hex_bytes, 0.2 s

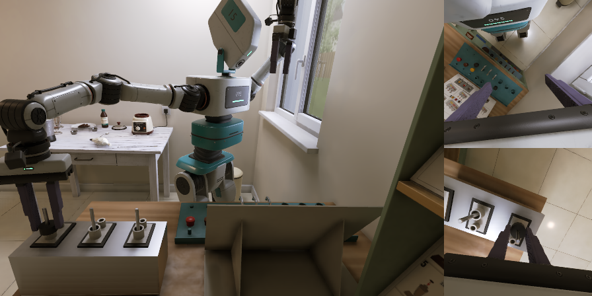R -396 367 452, 0 100 0, -96 0 -28, 35. L 246 -7 1023, 0 100 0, 59 0 81, 128. Base. Camera 539, 2 33 94, 100 -5 0

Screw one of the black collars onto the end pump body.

800800800800800800A61800800800800800800000800800800
